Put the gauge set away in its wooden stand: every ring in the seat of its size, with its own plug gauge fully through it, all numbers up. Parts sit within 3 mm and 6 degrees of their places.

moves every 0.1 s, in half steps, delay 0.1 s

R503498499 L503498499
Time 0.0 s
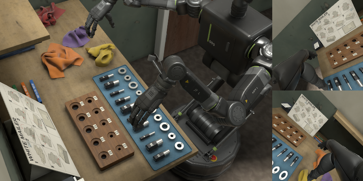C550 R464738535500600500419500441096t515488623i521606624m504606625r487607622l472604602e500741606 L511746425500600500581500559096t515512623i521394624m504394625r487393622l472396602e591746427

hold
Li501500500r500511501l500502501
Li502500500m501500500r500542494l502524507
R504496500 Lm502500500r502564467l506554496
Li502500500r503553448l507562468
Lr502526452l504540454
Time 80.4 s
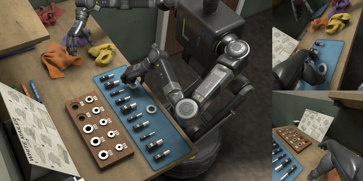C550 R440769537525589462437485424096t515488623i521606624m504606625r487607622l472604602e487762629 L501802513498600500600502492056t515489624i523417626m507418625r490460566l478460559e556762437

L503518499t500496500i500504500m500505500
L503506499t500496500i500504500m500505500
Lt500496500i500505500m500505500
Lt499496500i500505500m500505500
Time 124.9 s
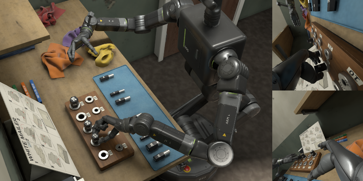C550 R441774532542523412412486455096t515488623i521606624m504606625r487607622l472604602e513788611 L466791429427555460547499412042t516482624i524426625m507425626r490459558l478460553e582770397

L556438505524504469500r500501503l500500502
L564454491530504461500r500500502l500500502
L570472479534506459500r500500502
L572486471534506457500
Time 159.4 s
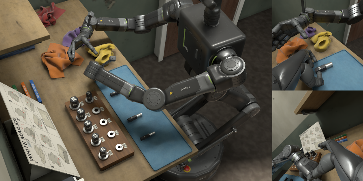C550 R441774532542523412412486455096t515488623i521606624m504606625r487607622l472604602e513788611 L463803524532593518549500413022t517479607i516427608m507457574r490460566l479460559e524762454

L504528497500496500500t500498500i500502500e503502495
L504534495t500495499i501504499m500500498r500500498l500500499e503504495
L504526497t500499500i500501500m500499500r500499500l500501500e501502498
L504516500t500498499i500503499m500500499r500500499e499502502
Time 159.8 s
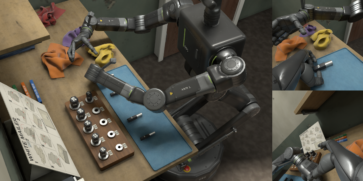C550 R441774532542523412412486455096t515488623i521606624m504606625r487607622l472604602e513788611 L463808524532593519551500414017t517476606i517430607m507457573r490460565l479460559e524763453

Lt500501500i500501500m500500501r500500501
L503502499t500499500i500502500
Lt501496499i501505499m500500499r500500498l500499498
Lt501492498i502508497m500500497r500500497l501500497
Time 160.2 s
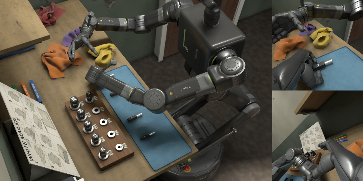C550 R441774532542523412412486455096t515488623i521606624m504606625r487607622l472604602e513788611 L463809524532593519551500414015t517474606i517433607m507457572r490460566l479461559e524763453

Lt500497501i500503501m500500502r500500501l500500501
Lt500498501i500503501r500500502
Lt500501501i500500501l500500502
Lt500499499i500502499m500499500r500499498l500499499
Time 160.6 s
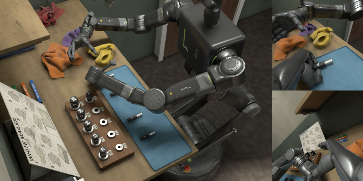C550 R441774532542523412412486455096t515488623i521606624m504606625r487607622l472604602e513788611 L463809524532593519551500414009t517471606i518437607m507457573r490460566l479461559e524763453

Lt500498499i500504499m500499498r500500497l501500498
Lt500497499l501500497
L504494500m500500498r500500497l500500498
L504480497498500504500t501496499i501504499m500500498l500499498e495482488
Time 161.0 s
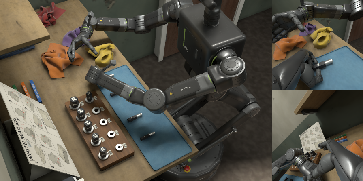C550 R441774532542523412412486455096t515488623i521606624m504606625r487607622l472604602e513788611 L463809524532593519551500414009t517471606i518437607m507456570r490460563l479461557e524763453

L502462492496500509500t501495498i501506498m500500497r500499498l500499498e492464471
L498442481492502516500t500494497i501507497m500500497r500499497l501499498e492450458
L497434470489502523500t500494497m500500497l500499498e497452452
L495432460484502532500t500493497i501508497m500500497r500500497l500499498
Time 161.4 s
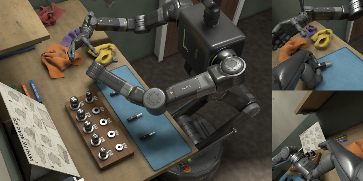C550 R441774532542523412412486455096t515488623i521606624m504606625r487607622l472604602e513788611 L462801520523596513550500413009t517470607i518437608m507456567r490459560l479460554e523755445

L495436455480502537500i502509496m500500497r500499497l500500498
L497444452479502539500t501491496i502510495l500499498
L499452448479504539500m500499498
L501458447479504539500r499499499l500499499
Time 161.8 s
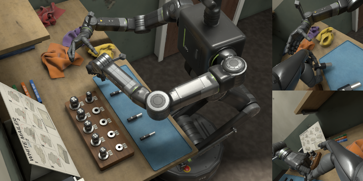C550 R441774532542523412412486455096t515488623i521606624m504606625r487607622l472604602e513788611 L460790511497600500548501413009t517470607i518437609m507456564r490458557l478458552e526747433

L507462445479502539500r499499499
L508466446479502539500
L511472445479502539500e527472449
L512476448479502539500
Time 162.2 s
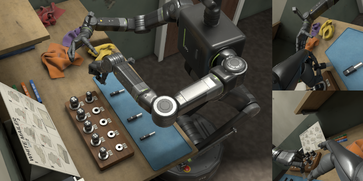C550 R441774532542523412412486455096t515488623i521606624m504606625r487607622l472604602e513788611 L460783499470594485547501412009t517471607i518437609m507455563r490457556l478458551e531741422

L515478447479502539500
L516480448479504539500
L516482448479504539500
L518484449477502538500
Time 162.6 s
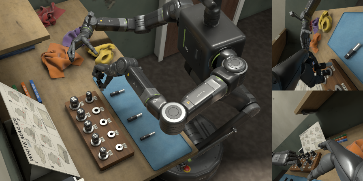C550 R441774532542523412412486455096t515488623i521606624m504606625r487607622l472604602e513788611 L462779489446580473545500411009t517471607i518437608m507455563r490457556l478458551e538740413

L516488450479502539500
L516490450478502540500
L511498450479502539500
L508504453479502539500
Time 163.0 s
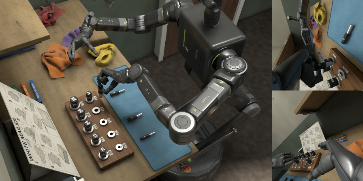C550 R441774532542523412412486455096t515488623i521606624m504606625r487607622l472604602e513788611 L463777479427558464544499410009t518471607i518437608m507455563r490457556l478458551e546745406

L497514456480502537500
L486524460481502535500
L477530464484502528500e524542496
L476530473489502517500e513528500
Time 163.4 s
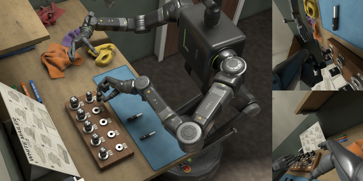C550 R441774532542523412412486455096t515488623i521606624m504606625r487607622l472604602e513788611 L460781470416535459543497410009t518471607i518438608m507455563r490457556l478458551e553754403

L480520481496500509500e505516503
hold
hold
hold
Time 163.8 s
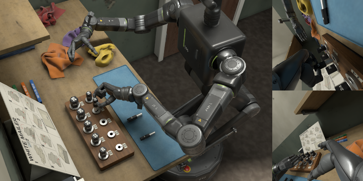C550 R441774532542523412412486455096t515488623i521606624m504606625r487607622l472604602e513788611 L457784468414531459543497410009t518471607i518438608m507455563r490457556l478458551e554756403

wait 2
L502500501501500498500
L502502501504500497500
L503504499
L503504499
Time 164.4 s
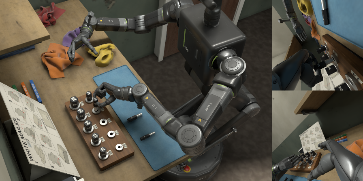C550 R441774532542523412412486455096t515488623i521606624m504606625r487607622l472604602e513788611 L457785468415533459543498410009t518471607i518438608m507455563r490457556l478458551e554756403

L503506499
L503508499
L503510499
L503510499
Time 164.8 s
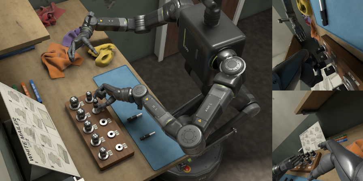C550 R441774532542523412412486455096t515488623i521606624m504606625r487607622l472604602e513788611 L457787468415533459543498410009t518471607i518438608m507455563r490457556l478458551e555758404

L503510499
L503510499
L503510499
L503508499
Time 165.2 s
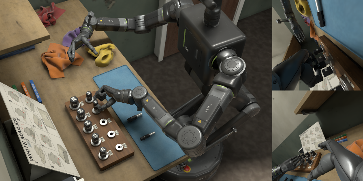C550 R441774532542523412412486455096t515488623i521606624m504606625r487607622l472604602e513788611 L457789468415533459543498410009t518471607i518438608m507455563r490457556l478458551e555760404

L503508499
L503510499
L503510499
L503510499
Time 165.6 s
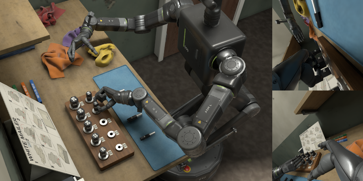C550 R441774532542523412412486455096t515488623i521606624m504606625r487607622l472604602e513788611 L458792468415533459543498410009t518471607i518438608m507455563r490457556l478458551e555761405

L503506499
hold
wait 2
L503498499500498500500t500495498i501505498
L503498499500496500500t501500500i500501500
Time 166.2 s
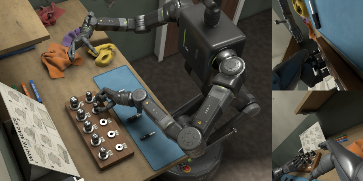C550 R441774532542523412412486455096t515488623i521606624m504606625r487607622l472604602e513788611 L458793468415533459543498410009t518471607i518438608m507455563r490457556l478458551e556762405

L502498501500494500500t500501500i500499500
Lt500502500i500498500
L503498499500496500500t500503501i500497500
L504496500500496500500t499503500i499497500
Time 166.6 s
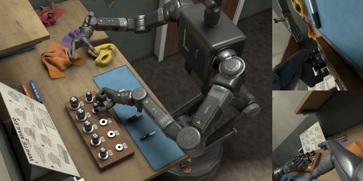C550 R441774532542523412412486455096t515488623i521606624m504606625r487607622l472604602e513788611 L457793468416533456546498411011t518472607i518436608m507455563r490457556l478458551e555763406

L513486504501496498500t499506501i499493500m500501504r500501502l501502502
L522474509504498495500t499505500m500501507r500502506l500501503
L530460512510498485500t499503499m500502507r500501505l501502505
L535454515516498472500m499500506r500501503l500501503
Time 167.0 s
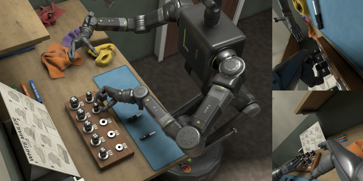C550 R441774532542523412412486455096t515488623i521606624m504606625r487607622l472604602e513788611 L460790469418536455547499412020t517478608i517430608m507456568r490459560l478459554e554760405

L537452511522498464500m499500504r500500502e484428483
L539458508526498457500m500499503r500500502l500500502
L544468497527498453500m500500502r500500502
L546478491527498453500r500500502
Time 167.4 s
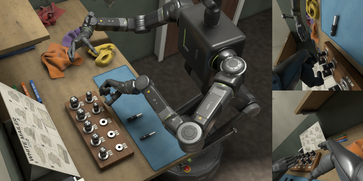C550 R441774532542522412412486455096t515488623i521606624m504606625r487607622l472604602e513788611 L468783472431561461548499412020t517478607i517429608m506456573r490459563l478460557e552747401

L548492483527498453500r500500502l500500502
L545502482527498453500r500500502
L541512480527498453500
L540518482527498453500r500501501l501500501
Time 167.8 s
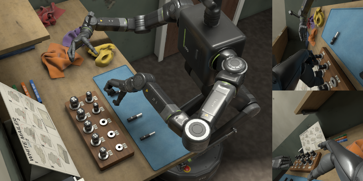C550 R441774532542523412412486455096t515488623i521606624m504606625r487607622l472604602e513788611 L477783469455585474549500413020t517478607i517429608m506457574r490459565l478460559e557739397

L540522482527498453500
L538524481527498453500
L537528483527498453500
L535530484527498453500e507516499
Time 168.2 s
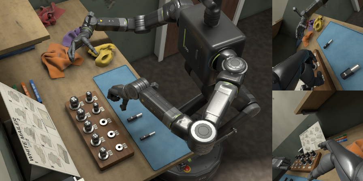C550 R441774532542523412412486455096t515488623i521606624m504606625r487607622l472604602e513788611 L486788466484598491550500414020t517478607i517429608m506457574r490460566l479460560e560740395

L535532484527498453500e504520502
L532534484529498454500e503526504
L531538486526498457500
L529540485522498464500
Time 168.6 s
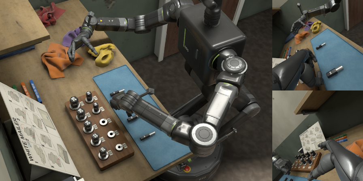C550 R441774532542523412412486455096t515488623i521606624m504606625r487607622l472604602e513788611 L493795464516598510552501414020t517478607i517429608m506457574r490460566l479460560e561745396

L528540487515498474500
L525534490510498485500
L516520494504500493500
L508506497
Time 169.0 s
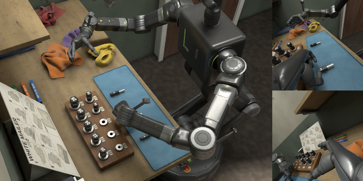C550 R441774532542523412412486455096t515488623i521606624m504606625r487607622l472604602e513788611 L499802462531593520552500415020t517478607i517429608m506457574r490460566l479460560e563750396

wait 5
L502498501
hold
hold
hold
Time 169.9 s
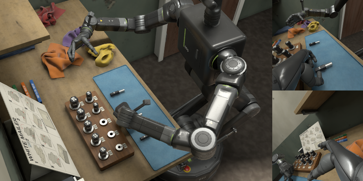C550 R441774532542523412412486455096t515488623i521606624m504606625r487607622l472604602e513788611 L499803462532593519552500415020t517478607i517429608m506457574r490460566l479460560e563750396

L502516501500498500500t500498499i500501499
L502530501500496500500t500496499i500503499m500500499r500500499l500500499
L503538499t500497500i500502500m500500501r500499500l500501500
L503528499t500499500i500501500m500499500
L503516499t501496499i501504499m500500498r500500499l500500499
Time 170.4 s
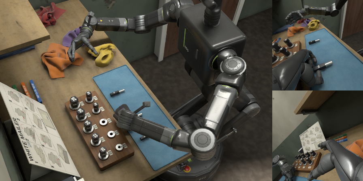C550 R441774532542523412412486455096t515488623i521606624m504606625r487607622l472604602e513788611 L499808462532593520554500416016t517475606i517431608m506457574r490460566l479461559e563753397

Lt500501500i500501500m500499500r500500501l501500500
L503502499t500498499i500504499m500501500r500500499l500500499
Lt500495498i501506498m500500498r500500497l501500498
Lt500500501i500499501m500500502r500500501l500500501
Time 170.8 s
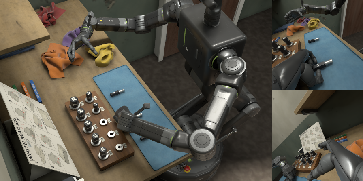C550 R441774532542523412412486455096t515488623i521606624m504606625r487607622l472604602e513788611 L499810462531593520554500416013t517474606i517434607m506457572r490460565l479461559e563754397

Lt500497501i500503501r500500501l500500501
Lt500503502i500503502r500500502
Lt500502500
Li500505500
